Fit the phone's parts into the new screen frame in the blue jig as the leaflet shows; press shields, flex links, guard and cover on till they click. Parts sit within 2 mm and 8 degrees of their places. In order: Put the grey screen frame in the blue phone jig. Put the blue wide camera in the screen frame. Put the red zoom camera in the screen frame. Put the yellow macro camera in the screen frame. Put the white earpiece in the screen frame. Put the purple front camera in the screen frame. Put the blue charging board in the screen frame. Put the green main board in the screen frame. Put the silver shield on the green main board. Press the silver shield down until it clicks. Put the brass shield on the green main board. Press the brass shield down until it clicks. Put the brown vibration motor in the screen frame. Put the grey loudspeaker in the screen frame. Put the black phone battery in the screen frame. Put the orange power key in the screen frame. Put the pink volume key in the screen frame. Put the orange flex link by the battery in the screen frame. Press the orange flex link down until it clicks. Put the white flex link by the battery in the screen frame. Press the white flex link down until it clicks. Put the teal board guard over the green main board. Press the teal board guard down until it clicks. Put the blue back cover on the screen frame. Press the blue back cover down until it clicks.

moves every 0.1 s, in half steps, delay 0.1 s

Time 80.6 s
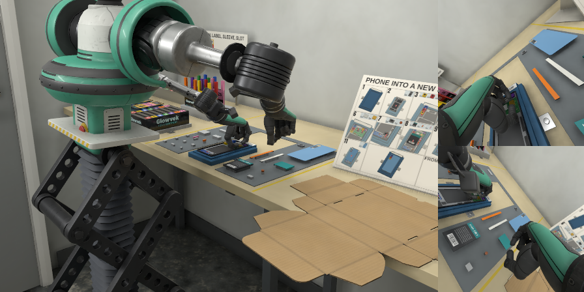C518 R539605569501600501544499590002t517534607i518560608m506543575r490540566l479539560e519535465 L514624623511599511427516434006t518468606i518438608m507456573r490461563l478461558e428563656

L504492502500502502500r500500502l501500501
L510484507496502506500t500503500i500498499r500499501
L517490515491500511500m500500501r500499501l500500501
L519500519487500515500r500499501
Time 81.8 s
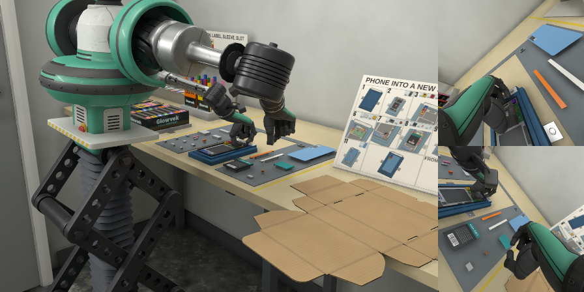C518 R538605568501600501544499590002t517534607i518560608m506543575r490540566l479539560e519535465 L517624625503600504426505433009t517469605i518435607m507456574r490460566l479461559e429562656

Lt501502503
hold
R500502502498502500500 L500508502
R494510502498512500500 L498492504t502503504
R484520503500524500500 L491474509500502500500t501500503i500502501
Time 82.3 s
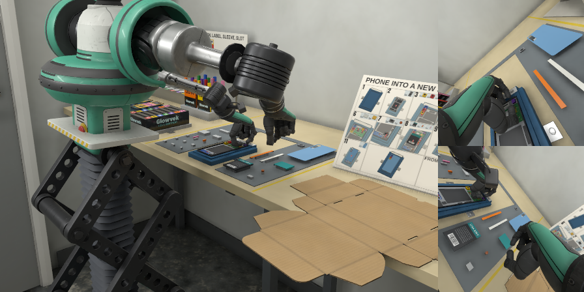C518 R538605568501600500545500589002t517534607i518560608m506543575r490540566l479539560e519535465 L517624625502600504426504433009t517469605i518435607m507456574r490460566l479461559e429562656

R478526503500532500500 L470456524500508500500t500499500i500502500e466470536
R476528502500534500500 L447448543500516500500t500495497i501504499m500500497r500500497l500500498e437458552
R478530503500536500500 L428452558500520502500t500498499i500502500m499500500r500499500l500501500e412454557
R482534503500536500500 L424460563500520502500t500499499i500501499l501500500e399456552
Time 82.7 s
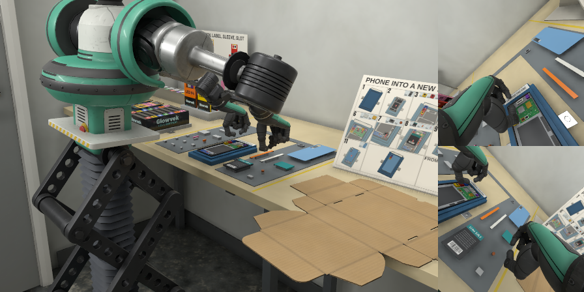C518 R534611569501600500564500577002t517534607i518560608m506543575r490540566l479539560e520540467 L510616631503600504421504439006t518468606i518438607m507456573r490460565l479461559e422557662

R486534503498534500500 L424466565498520502500t500498499i500503499m500500498r500499498l500500498
R490530501498530500500 L422472563498520502500t499500500i500500501m500500501r500500501l500500501
R494518500500518500500 L422474565498522502500t500501501i500499501l500500501
L420476565500522502500m500500502
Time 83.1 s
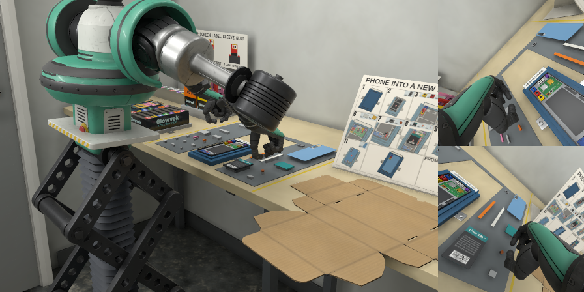C518 R532617569500600499579500561002t517534607i518560608m506543575r490540566l479539560e520550471 L494609644502600503413503451004t518467605i518439608m506457573r490459565l479461559e400548670

L420478565500520502500
L420482565498520502500
L420486565498520504500
L424488563500518502500
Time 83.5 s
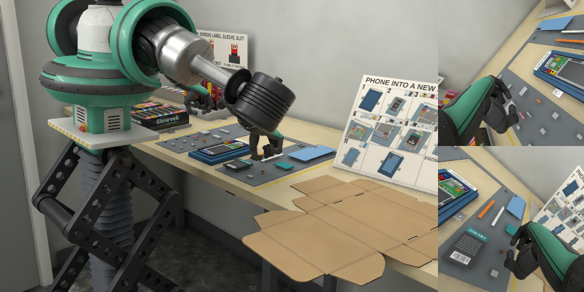C518 R531618569501600500580500560002t517534607i518560608m506543575r490540566l479539560e520551471 L478605657501600502407502465006t518468606i518438608m506457574r490460566l479461560e377539670

L439494552500516502500
L456500537500512502500
L477502521
hold
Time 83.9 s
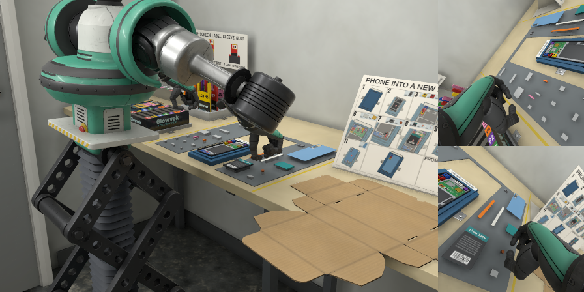C518 R531618569501600500580500560002t517534607i518560608m506543575r490540566l479539560e520551471 L466604666500600502403501474006t518468606i518438608m506457574r490460566l479461560e362533665

hold
hold
hold
R500518500
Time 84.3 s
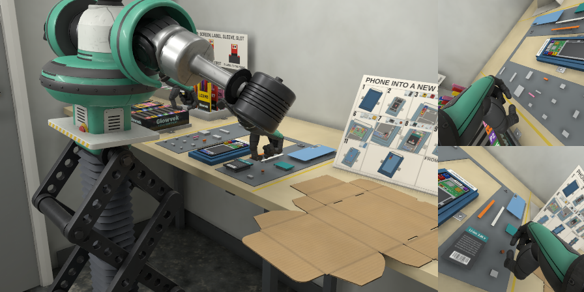C518 R531618569501600499580500560002t517534607i518560608m506543575r490540566l479539560e520551471 L466604666500600502403500474006t518468606i518438608m506457574r490460566l479461560e361532664

R500534500
R498540500500502502500
R500532502
R500524502
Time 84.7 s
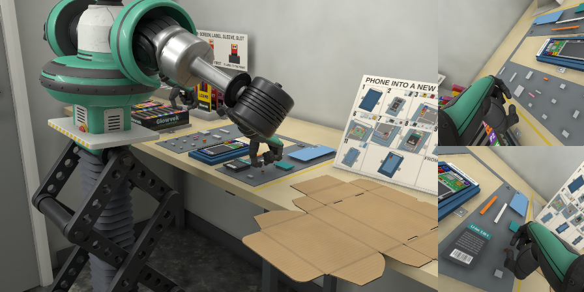C518 R531624569500600499580501560002t517534607i518560608m506543575r490540566l479539560e519553472 L466604666500600502403500474006t518468606i518438608m506457574r490460566l479461560e361532664

R500516500
hold
R500502500
hold
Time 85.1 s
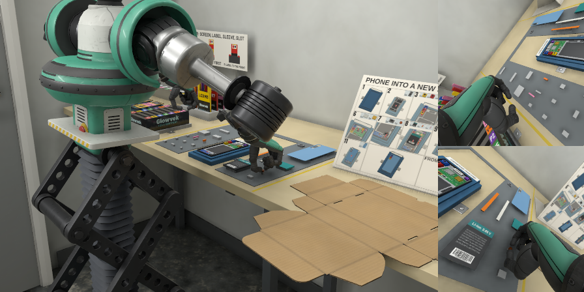C518 R531627569500600499580500560002t517534607i518560608m506543575r490540566l479539560e519555472 L466604666500600502403500474006t518468606i518438608m506457574r490460566l479461560e361532664

Rt500506500i500495500
hold
R500500500i501495500
Rt500498499i500499499
Rt501500498i501496497m500500498r500500499l500500499
